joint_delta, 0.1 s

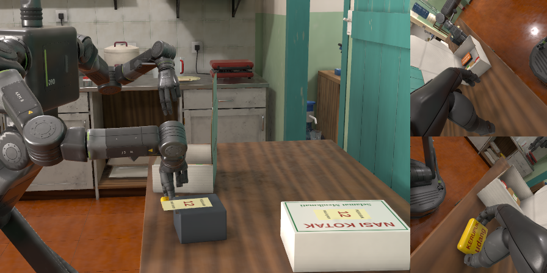R joints 53 30 -50 66 91 -88 -95, 495 -171 20, 9 5 -99, -44 90 0, 70, tips 15 5 125, 24 89 125, 7 89 125, -9 40 60, -21 40 55. L joints -12 60 28 125 96 -86 -53, 311 342 168, 17 5 -98, -27 96 0, 88, tips 15 5 124, 24 -98 125, 6 -98 125, -10 -40 66, -22 -39 59. Torso joints 313. Base. Camera 973 -1507 543, -27 93 -24, 96 27 -1

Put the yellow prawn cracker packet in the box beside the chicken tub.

R506503503512503492513485t500506500i500498500m500497500r500500499l500500498 Lt500500500i500500500m500500500r500500500l500500500 B500500500
